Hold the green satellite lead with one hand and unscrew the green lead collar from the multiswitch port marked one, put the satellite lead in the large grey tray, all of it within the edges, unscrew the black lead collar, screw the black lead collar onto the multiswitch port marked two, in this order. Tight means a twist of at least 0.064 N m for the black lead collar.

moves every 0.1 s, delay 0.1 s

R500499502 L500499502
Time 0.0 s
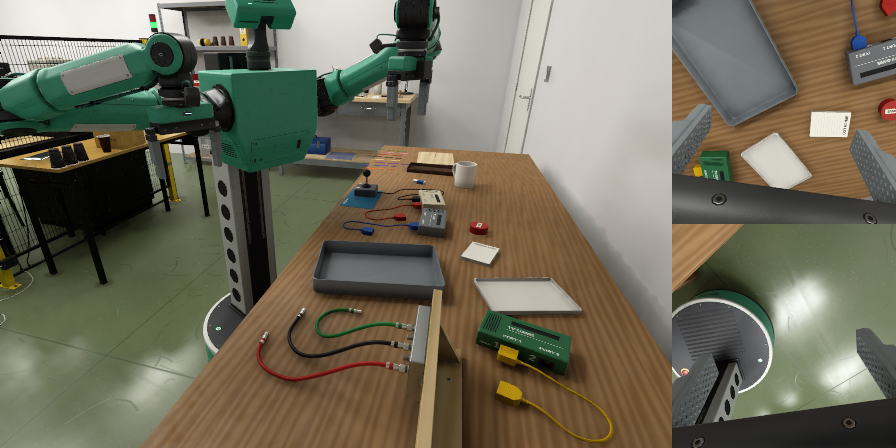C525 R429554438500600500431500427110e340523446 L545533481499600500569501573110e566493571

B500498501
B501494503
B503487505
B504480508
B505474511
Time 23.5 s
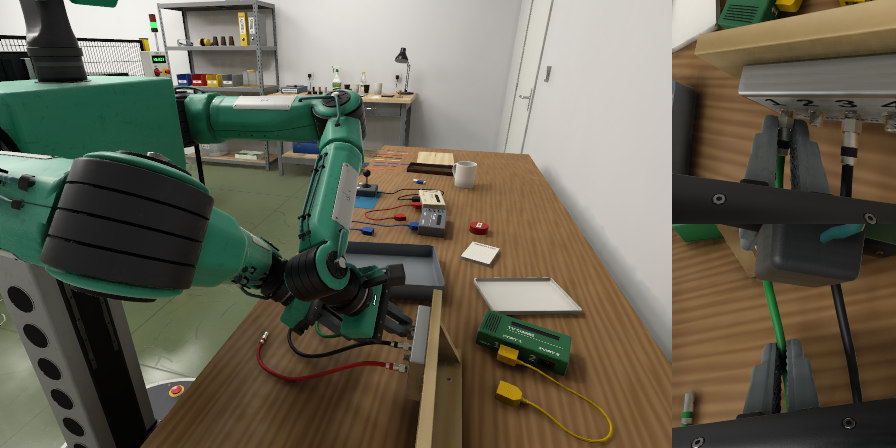C525 R512615387578561490476514404006e466528317 L535607382565573520477545414010e507530458

L499501498458500512500
L499501498456500513500
L499500498456499514500
L499500497456499514500
L499500497456500514500
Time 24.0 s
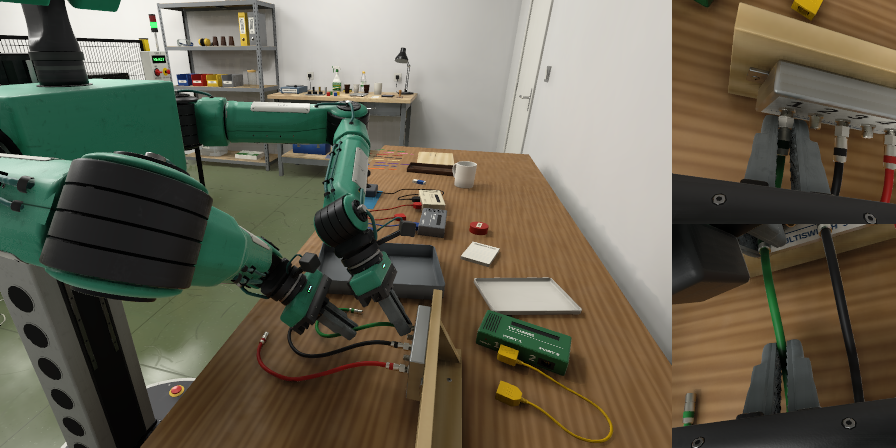C525 R512615387578561490476514404006e466528316 L535606380548576457475465410010e506546497

L499499496456500513500
L499498497456499513500
L499498497460499513500
L499498498466500511500
L499498499476500508500
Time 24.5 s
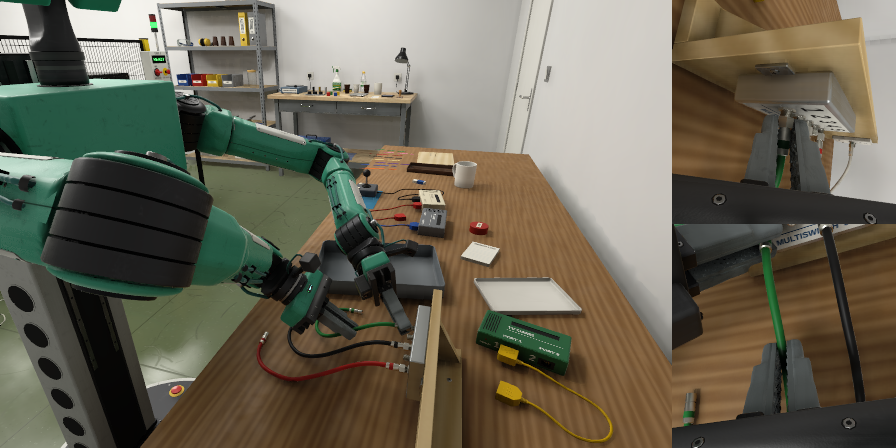C525 R512615387578562490476514404006e466528316 L535605380536531412489408464010e490580517

L500499499485500506510
L500500499493500503500
L499500499499500500500
L498498499506500498500
L497499500512500497500
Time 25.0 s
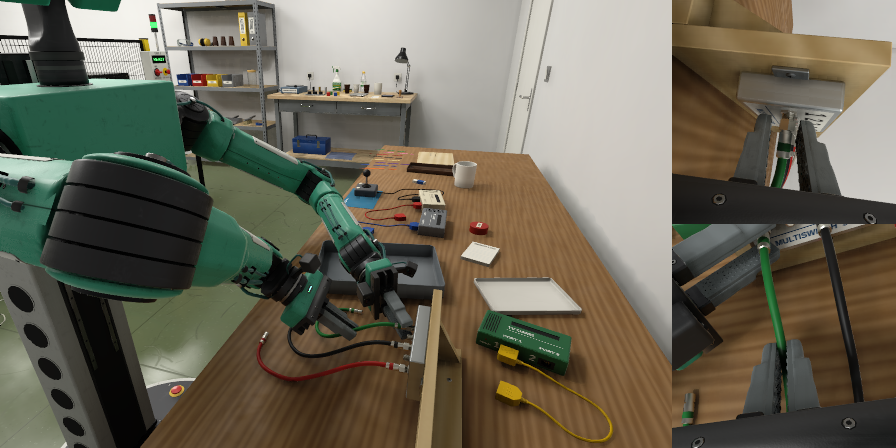C525 R512615387578562490476514404006e466529316 L536605380534516407494402481020e486586517

L496500500522500494500
L496502501533500490500e534436485
L498501501543499487500e535432471
L497502502550499486500e534434452
L497503503554500485500
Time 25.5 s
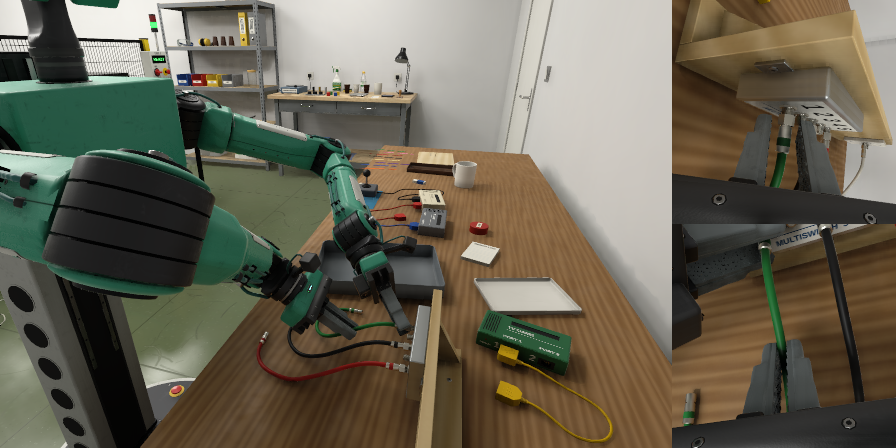C525 R512615387578561490476514404006e466528317 L535606380541557429481429432020e502556506

L498501503555500485500
L499499503555500484500
L499498503554499484500
L499497502550499486500
L500497500544499488500e484482419
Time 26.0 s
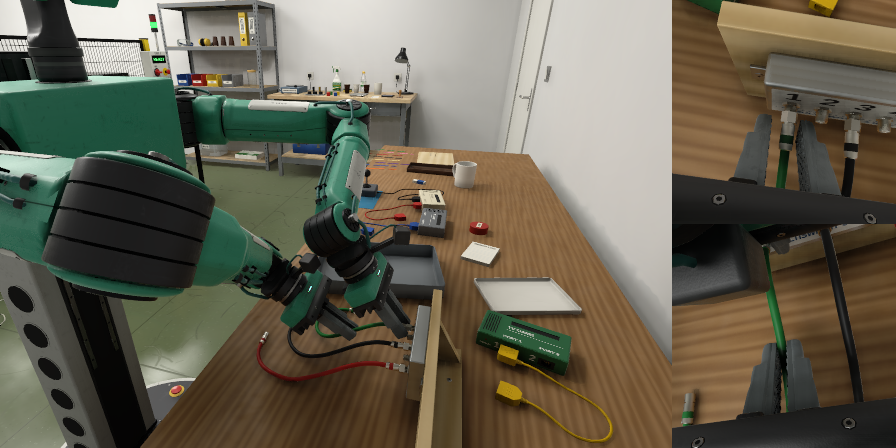C525 R512615387578561490476514404006e466528317 L535607382561579504475524406020e507532463

L501498500533499491500
L501498499521500494492
L500499500509500497500
L500500500501500499495
L499500500495500501500
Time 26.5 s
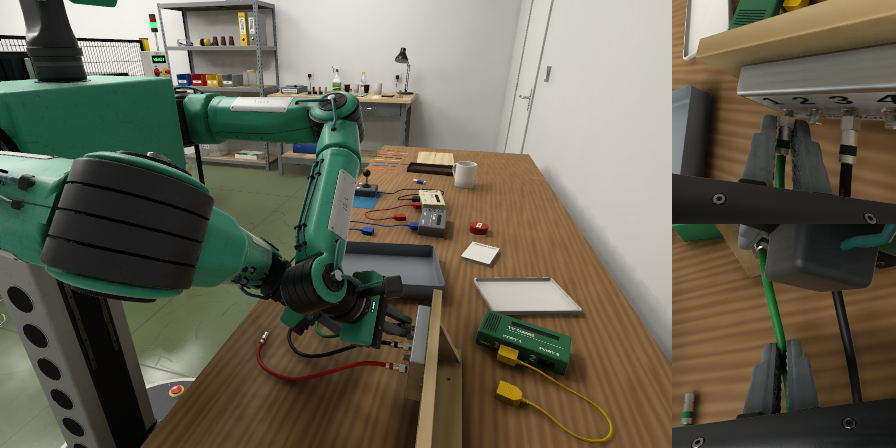C525 R512615387578561490476514404006e466528317 L535607382569563535480564426010e503530445

L500500500490500503500
L500501500481500506500e509498528
L499501499472500508496
L499502499464500511500
L499501498459500512500
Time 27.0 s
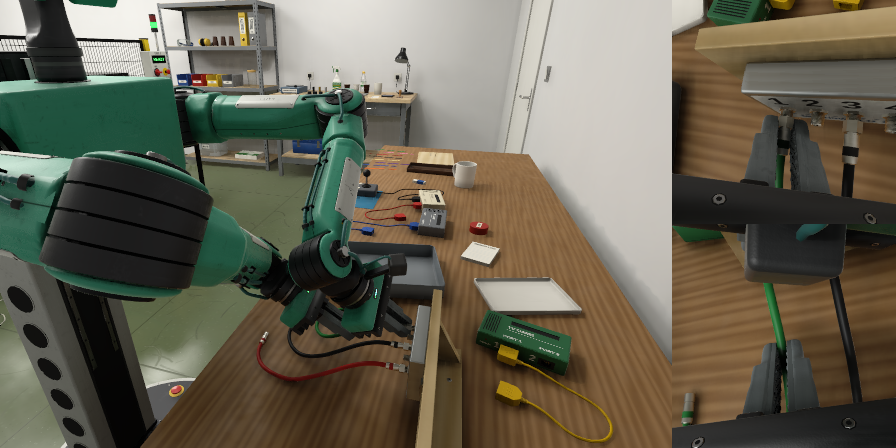C525 R512615387578561490476514404006e466528317 L535607381563577511475534409010e508531465

L499501498456500513500
L499500497455500514500
L499500497456500514500
L499499497456499514500
L499499497456499514500
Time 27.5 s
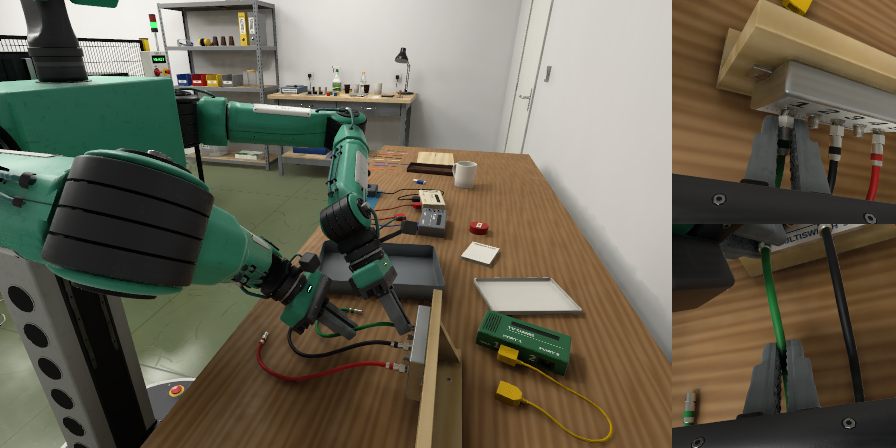C525 R512615387578561490476514404006e466528317 L535606380545571446476451416010e504551503

L499498497456499513500
L499498497460499512500
L500498498465500511500
L500498499475500509500
L500499499484500506500
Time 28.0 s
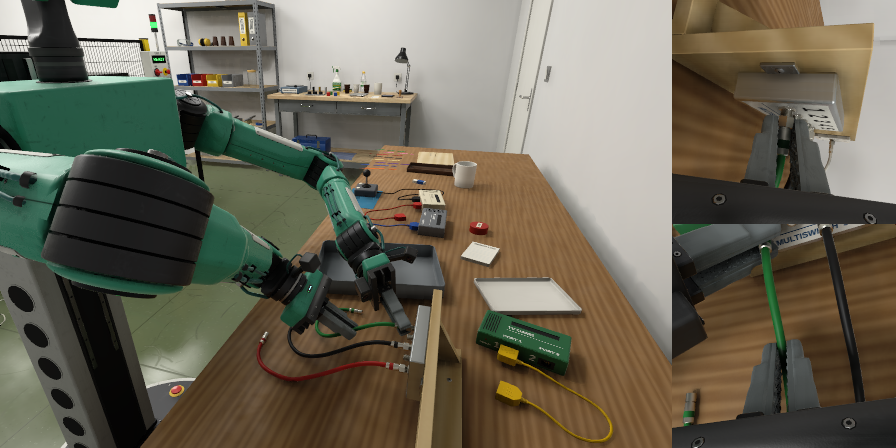C525 R512615387578562490476514404006e466528316 L535605380535522409491404473010e487584517

L500499500492500503500
hold
L500500500
hold
L500500500500499500510
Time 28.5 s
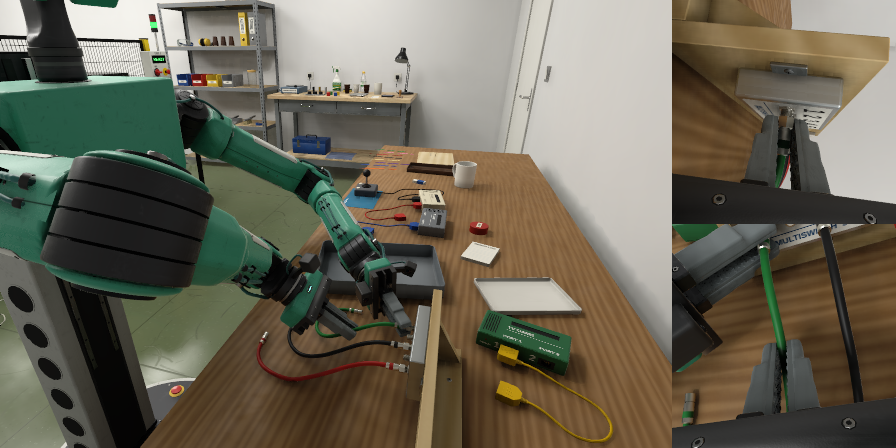C525 R512615387578561490476514404006e466528317 L535605380534514407495402483010e484587517

hold
L500500500502500500500
L499499499506500498500
L498499499511500497500
L496500499522500494500
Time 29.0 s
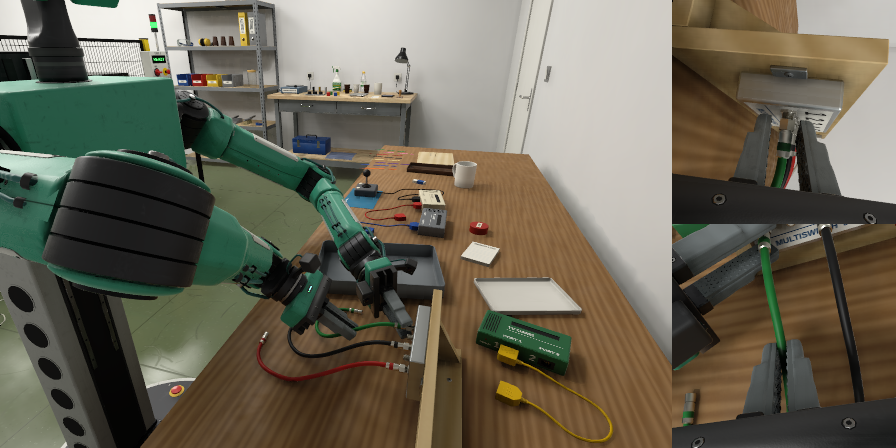C525 R512615387578562490476514404006e466528317 L535606380535522409493404474020e487583517

L496500500533500490500e537436486
L497501502543500487500e539428470
L497502502550500486500
L497502503554500485500e531431433
L498501503555500484500
